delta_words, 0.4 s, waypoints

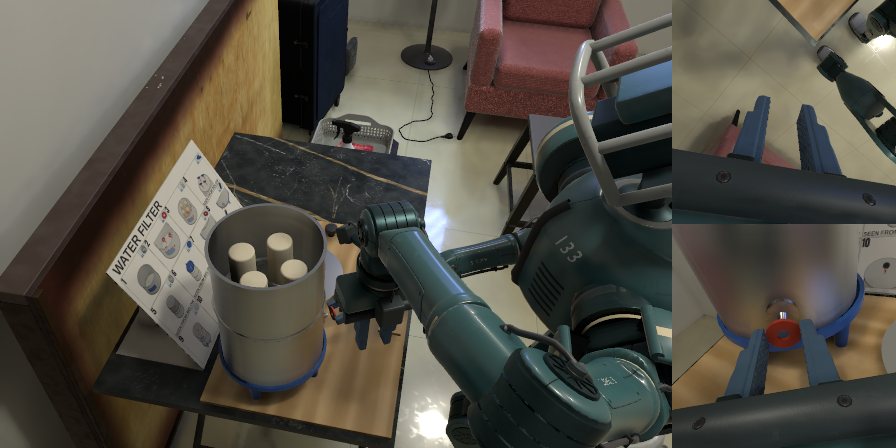R 34 976 776, -89 22 -39, -40 0 92, 29. L 76 702 515, -2 100 -2, 95 2 31, 26. Base. Camera 1836, 2 69 73, 100 -3 0

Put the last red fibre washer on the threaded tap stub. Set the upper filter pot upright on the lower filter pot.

R left 14 up 1 near 5 tipaway 0 close 29 L right 0 B500500500
